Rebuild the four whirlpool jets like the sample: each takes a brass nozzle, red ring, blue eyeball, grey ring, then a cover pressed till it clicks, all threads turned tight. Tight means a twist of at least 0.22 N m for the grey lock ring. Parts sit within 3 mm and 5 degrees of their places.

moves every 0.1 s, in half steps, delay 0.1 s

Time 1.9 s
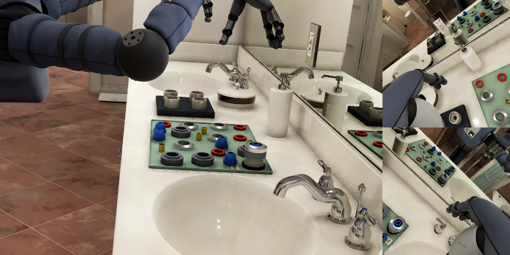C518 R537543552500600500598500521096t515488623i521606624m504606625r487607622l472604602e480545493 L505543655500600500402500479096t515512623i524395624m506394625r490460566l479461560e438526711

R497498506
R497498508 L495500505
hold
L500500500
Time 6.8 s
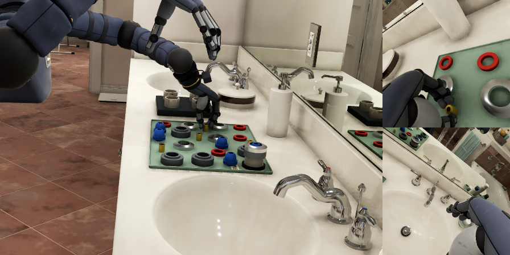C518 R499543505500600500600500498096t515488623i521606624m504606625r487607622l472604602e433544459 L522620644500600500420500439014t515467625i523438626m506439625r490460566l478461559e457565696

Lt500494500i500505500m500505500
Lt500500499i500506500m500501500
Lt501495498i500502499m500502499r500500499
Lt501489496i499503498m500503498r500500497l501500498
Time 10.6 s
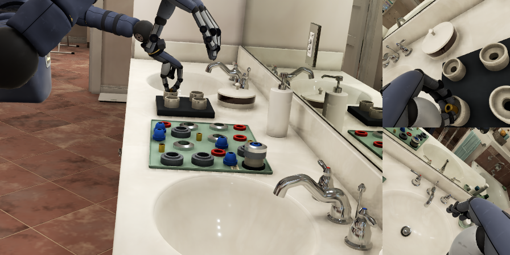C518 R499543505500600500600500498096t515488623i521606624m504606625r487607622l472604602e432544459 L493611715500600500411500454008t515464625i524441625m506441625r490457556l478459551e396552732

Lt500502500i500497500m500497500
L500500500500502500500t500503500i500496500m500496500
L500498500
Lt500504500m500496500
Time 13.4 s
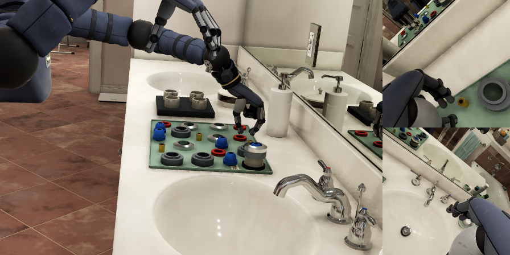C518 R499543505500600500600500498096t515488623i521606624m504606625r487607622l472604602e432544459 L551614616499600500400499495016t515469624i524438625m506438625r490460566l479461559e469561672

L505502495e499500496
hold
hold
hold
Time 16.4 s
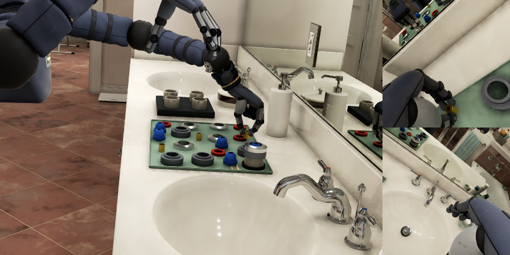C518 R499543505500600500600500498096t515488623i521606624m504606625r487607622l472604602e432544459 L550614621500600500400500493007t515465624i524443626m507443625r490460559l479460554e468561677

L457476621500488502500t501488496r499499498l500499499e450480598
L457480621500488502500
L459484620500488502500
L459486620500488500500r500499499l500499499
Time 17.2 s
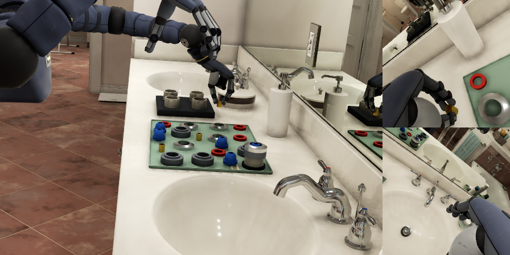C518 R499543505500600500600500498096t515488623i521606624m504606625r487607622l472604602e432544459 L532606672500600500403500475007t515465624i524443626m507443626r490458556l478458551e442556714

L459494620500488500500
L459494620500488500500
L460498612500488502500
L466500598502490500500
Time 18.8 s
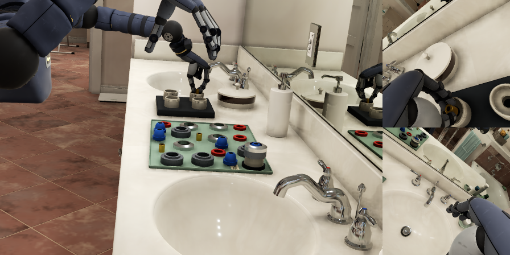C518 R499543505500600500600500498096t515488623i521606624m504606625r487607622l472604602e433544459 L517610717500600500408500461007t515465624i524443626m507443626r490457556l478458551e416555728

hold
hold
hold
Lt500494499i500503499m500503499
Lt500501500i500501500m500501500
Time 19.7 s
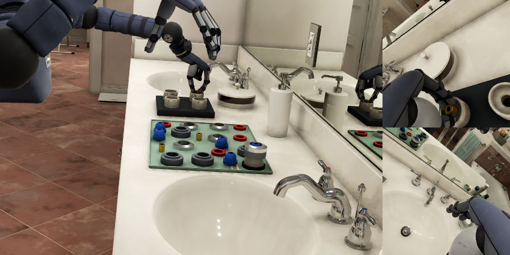C518 R499543505500600500600500498096t515488623i521606624m504606625r487607622l472604602e433544459 L517611716500600500408500461010t515467625i524442626m507441625r490457556l478458551e416555728

L500498500500502500500t501504500i500496500m500496500
L500496500t501505500i500496500m500496500
L500490502t501506500i500496501m500495501e502492500
L500486498500502500500m500497501e502490500
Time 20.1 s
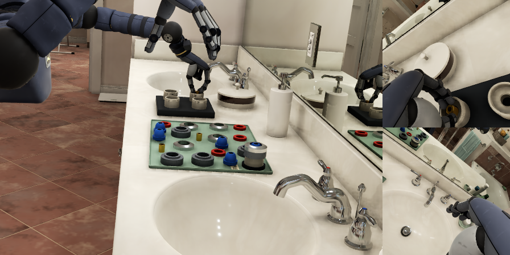C518 R499543505500600500600500498096t515488623i521606624m504606625r487607622l472604602e433544459 L517610716500600500407500462014t515468624i523439625m507439625r490457556l478458551e416555728

L496484483i500500501m500500501e502490500
L491484462500502500500t500498501i500501500m500501500r500502504l500500503
L486486438500504500500t500497500i500501499r500501503l500501503
L484490413500508500500m500501499r500502507l501502506
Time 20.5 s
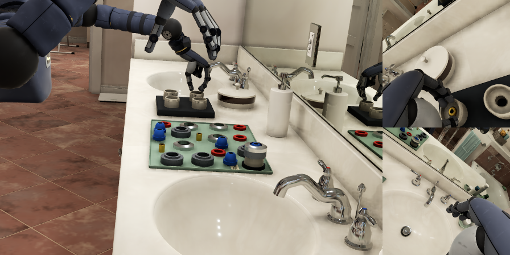C518 R499543505500600500600500498096t515488623i521606624m504606625r487607622l472604602e432544459 L516607713500600500407500463021t515472624i523437626m507437626r490457556l478458551e416553728

L479496392500512500500r500500504l500501503
L474500379500514500500r500500504l500500503
L473502375500514502500i500501500r500500502l500500502e536500487
L475504375500514502500r500500502
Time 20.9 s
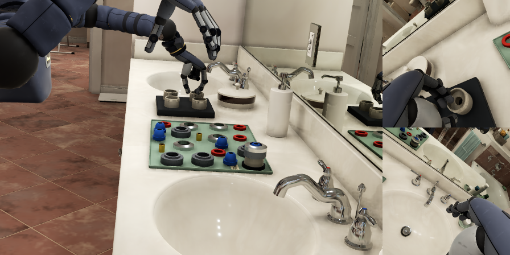C518 R499543505500600500600500498096t515488623i521606624m504606625r487607622l472604602e432544459 L512606691500600500404500471017t516469624i523437625m507438625r490459563l478460556e419554727

L475504375500514500500
L475506375500514500500r500500502l500500501
L475506375500514500500r500501501
L475506375500514502500r500501501e571510455
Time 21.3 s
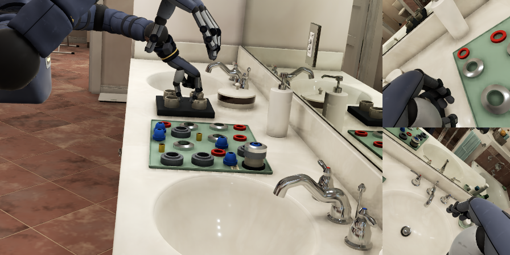C518 R499543505500600500600500498096t515488623i521606624m504606625r487607622l472604602e433545459 L506607664500600500402500481016t516469624i523438625m507438625r490459565l478460558e430556722

R500500500 L475508375500514502500l501501501e574508448
L475508375500514500500
L473510375498514500500
L473510375498514500500
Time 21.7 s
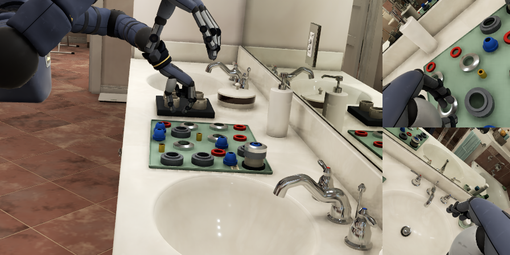C518 R499543505500600500600500498096t515488623i521606624m504606625r487607622l472604602e432544459 L501608637500600500400500491016t516469624i523438625m507438625r490460566l479461559e446559710

L475512377500512500500e571514407
L477512378500512500500
L478512386500512500500
L480514400500512500500
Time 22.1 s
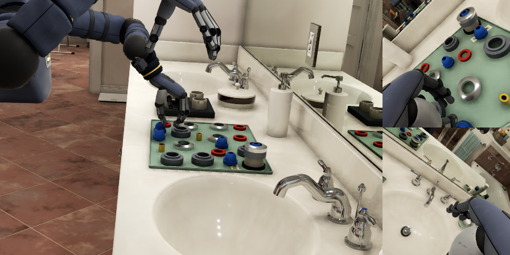C518 R499543505500600500600500498096t515488623i521606624m504606625r487607622l472604602e433544459 L495611610500600500400500501016t516469624i523438625m507438625r490460566l479461560e461563691

L482516425500510500500
L487518450498506500500e514508456
L493512475e507502479
L499502494500502500500e503498496
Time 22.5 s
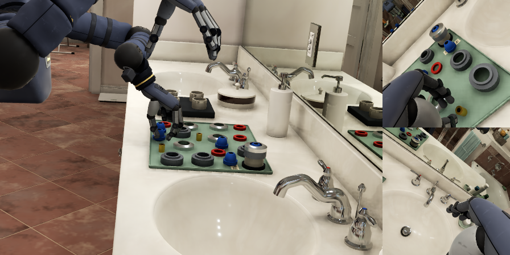C518 R499543505500600500600500498096t515488623i521606624m504606625r487607622l472604602e433544459 L492614593500600500400500508016t516469624i523438625m507438625r490460566l479461560e467566676

Le500500500
hold
L500502500t499503500i500497500m500497500
L500514500
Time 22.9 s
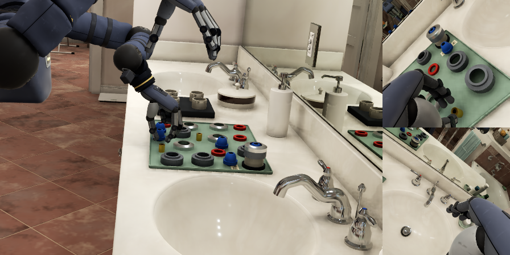C518 R499543505500600500600500498096t515488623i521606624m504606625r487607622l472604602e433544459 L492615592500600500400500509016t516469624i523438625m507438625r490460566l479461560e467566675

L500524500
L502524502
L500518502
hold
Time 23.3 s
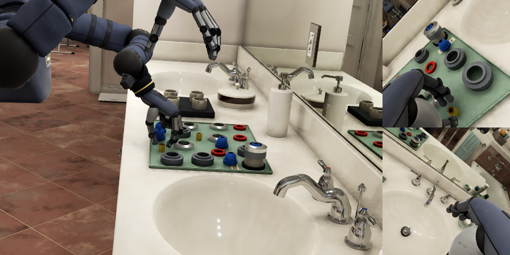C518 R499543505500600500600500498096t515488623i521606624m504606625r487607622l472604602e433544459 L492618592500600500400500508022t515472624i523435625m507435625r490460566l479461560e467569675

hold
L500500500
hold
Lt500497500i500504500m500504500
Lt500496500i500505500
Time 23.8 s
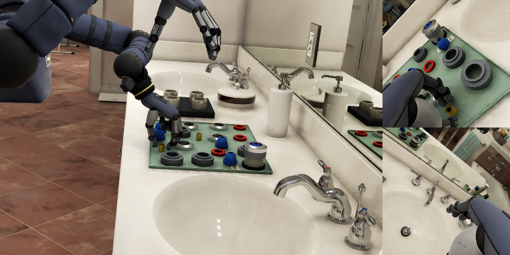C518 R499543505500600500600500498096t515488623i521606624m504606625r487607622l472604602e433544459 L492620592500600500400500509022t515472624i523435625m507435625r490460566l479461560e467569675

Lm500505500
Lt500497500i500505500m500505500
Lt500497500i500505500m500505500
Lt500497500i500505500m500505500
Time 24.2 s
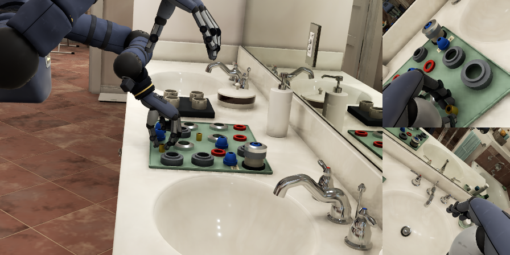C518 R499543505500600500600500498096t515488623i521606624m504606625r487607622l472604602e433544459 L492620592500600500400500509012t515468624i523441626m507441625r490460566l479461560e467569675

Lt500501500i500501500m500505500
Lt501498499i500502499m500501499
Lt501492498i499503499m499501499r500500499l500500499
Lt501490498i499504499r500500497l501500497
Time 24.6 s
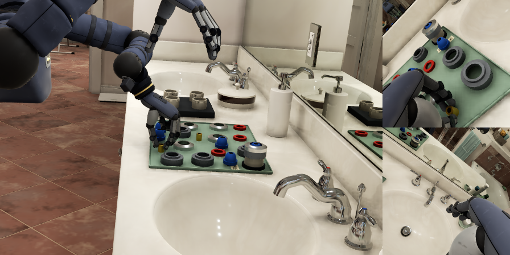C518 R499543505500600500600500498096t515488623i521606624m504606625r487607622l472604602e433544459 L492620592500600500400500509010t515469624i524443625m507444625r490460566l479461560e467569675

L500498500m500502499
L499486504i499506498m500504498r500500497
L500474512500498500500r500500497l500500497
L501466535500496500500t501492498
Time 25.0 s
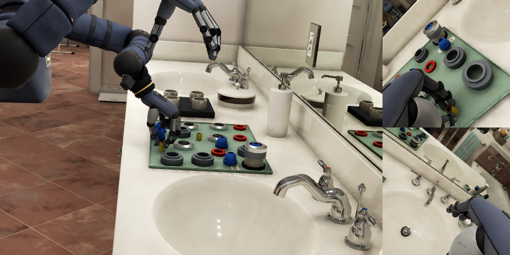C518 R499543505500600500600500498096t515488623i521606624m504606625r487607622l472604602e433544459 L492618592500600500400500508008t515466624i524443626m506443625r490460563l479461557e467569676

L502464559500492500500r500500497e487472553
L504464587500490500500r500500497l500499498
L505468608500488500500t501491497l501499498
L504474618500488500500r500499498l500499498
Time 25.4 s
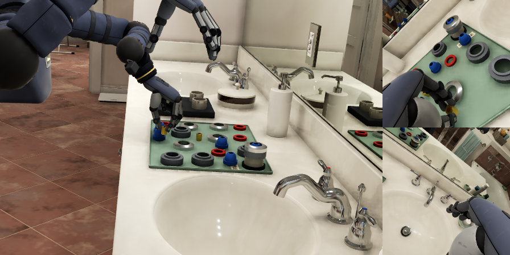C518 R499543505500600500600500498096t515488623i521606624m504606625r487607622l472604602e433544459 L492610607500600500400500502008t515466624i524443626m506443625r490460559l479460554e463564686

L504480620500488500500r500499498e432478598
L504484618500486500500i499506498l500499499e425478592
L504488618500486500500r499499499l500499499e417478585
L504490618500488500500t501490497m500504498
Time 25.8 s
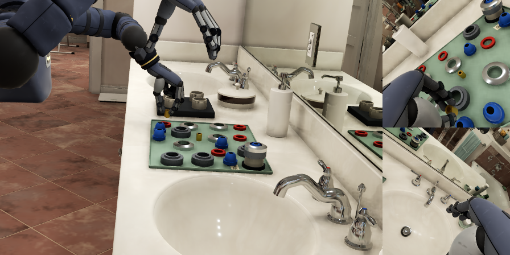C518 R499543505500600500600500498096t515488623i521606624m504606625r487607622l472604602e432544459 L493606632500600500400500492008t515466624i524443626m506443625r491459557l479459552e449560707

L506492618502488502500r499499499l500499499
L506492618502486502500m500505498r500499499
L506494618500486500500i499507497r500498499
L504496618500488498500e410484540
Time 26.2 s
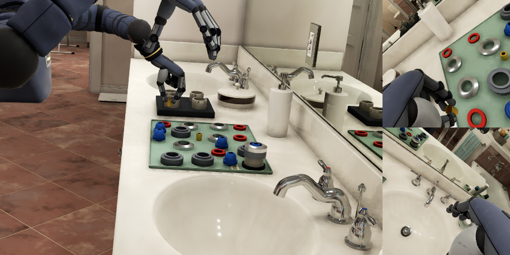C518 R499543505500600500600500498096t515488623i521606624m504606625r487607622l472604602e432544459 L494604658500600500402500483008t514466624i524444626m506443625r490458556l478458551e430556722

L504500618500488500500e415484533
L503502609500488500500e428488522
L505504596502488500500e441492518
L504504575502492500500e458492510
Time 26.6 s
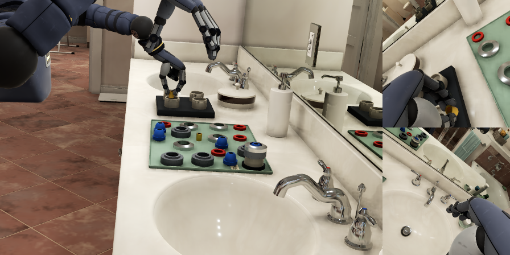C518 R499543505500600500600500498096t515488623i521606624m504606625r487607622l472604602e432544459 L495605682500600500403500474007t514466624i524444625m507444625r490457556l478458551e411553729

L503506553500494500500
L500506526t502489497i498506498
L499502508
hold
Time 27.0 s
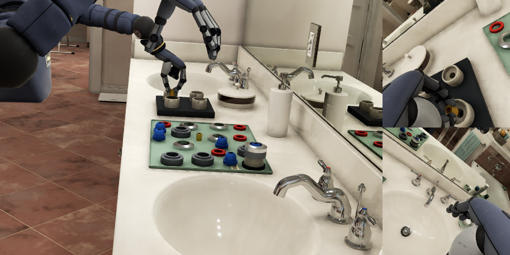C518 R499543505500600500600500498096t515488623i521606624m504606625r487607622l472604602e432544459 L495606692500600500404500470007t514466624i524444625m507444625r490457556l478458551e405552731

hold
hold
hold
L502510500
L502520500
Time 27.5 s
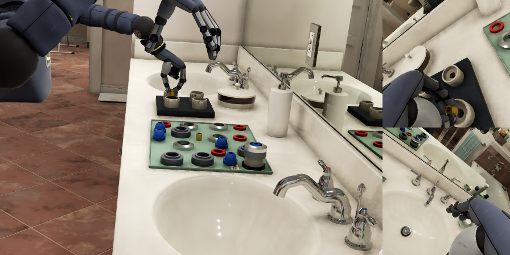C518 R499543505500600500600500498096t515488623i521606624m504606625r487607622l472604602e432544459 L495606692500600500404500470007t514466624i524444625m507444625r490457556l478458551e405552731

L502522500
L502516500
L500512500
L498508500
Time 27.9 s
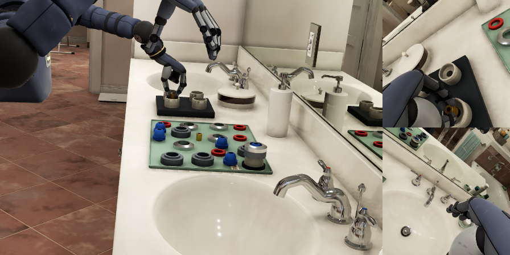C518 R499543505500600500600500498096t515488623i521606624m504606625r487607622l472604602e432544459 L496610692500600500404500471007t514466624i524444625m507444625r490457556l478458551e405553730

hold
L500500500
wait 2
Lt502494499i499503499m500502499
Lt500501500i500501500m500501500
